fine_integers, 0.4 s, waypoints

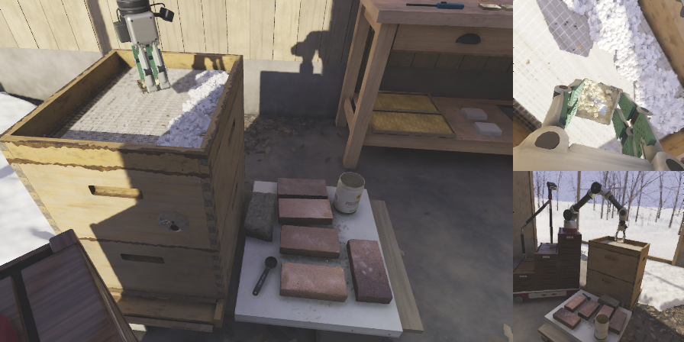R 718 -531 621, -2 -4 -100, -99 17 1, 60. Camera 21 -272 931, 58 -49 -65, -64 -77 1
71848,-53140,62111,19989,-23689,265,6019

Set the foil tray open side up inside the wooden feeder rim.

73804,-51888,58009,20045,-23742,323,5747
